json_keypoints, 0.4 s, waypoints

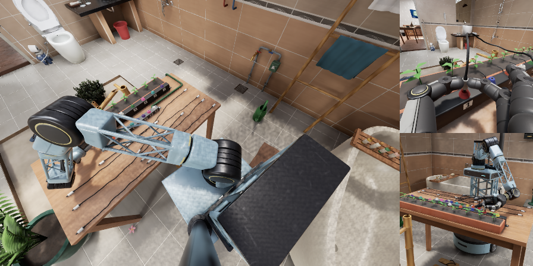R 748 527 106, 93 -32 -19, -33 -94 0, 5, tips 0 -17 158, 30 95 176, 0 11 161, -30 95 176. Base. Camera -8 163 829, 39 -30 -87, -61 -79 0
{"arm": {"points": [636.4, 565.5, 128.4, 751.8, 538.6, 105.6, 743.7, 515.2, 105.5], "thumb": [0.0, -17.0, 158.2], "index": [30.3, 95.0, 176.3], "middle": [0.0, 11.0, 161.1], "ring": [-30.3, 94.6, 176.0]}, "base": [0.0, 0.0, 0.000]}

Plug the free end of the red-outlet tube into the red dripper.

{"arm": {"points": [636.1, 565.1, 133.4, 750.6, 535.9, 110.6, 744.1, 517.0, 110.6], "thumb": [0.0, 4.5, 142.7], "index": [30.3, 92.0, 177.3], "middle": [0.0, -22.9, 134.7], "ring": [-30.3, 91.6, 177.5]}}
